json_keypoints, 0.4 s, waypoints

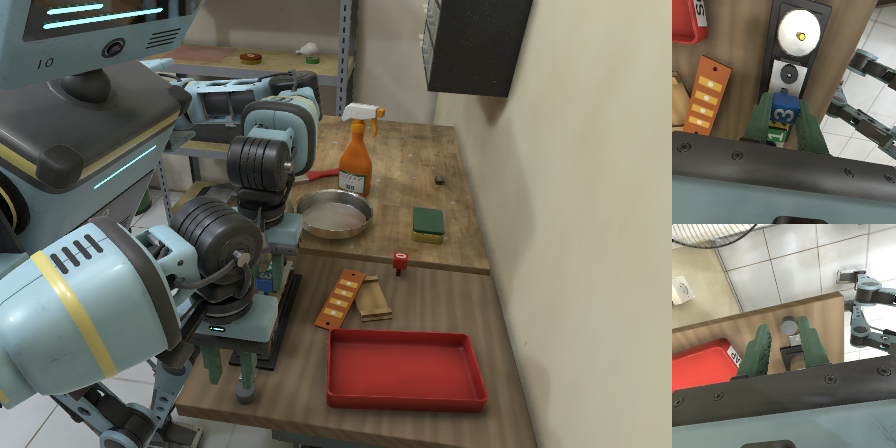R 468 -263 98, -1 0 -100, -100 -9 1, 31. L 444 -75 92, 0 0 -100, -100 -9 0, 26. Base. Camera 655 -587 563, -16 82 -55, 97 22 4
{"right": {"points": [469.6, -262.2, 217.8, 493.9, -260.4, 97.6, 442.9, -265.2, 98.1]}, "left": {"points": [444.0, -75.1, 212.0, 420.9, -77.2, 92.0, 467.1, -73.1, 92.0]}, "base": [0.0, 0.0, 0.000]}

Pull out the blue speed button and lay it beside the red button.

{"right": {"points": [469.6, -262.3, 218.0, 493.7, -260.5, 97.7, 442.7, -265.2, 98.3]}, "left": {"points": [472.4, -57.1, 264.4, 451.3, -59.0, 144.4, 493.5, -55.2, 144.4]}}
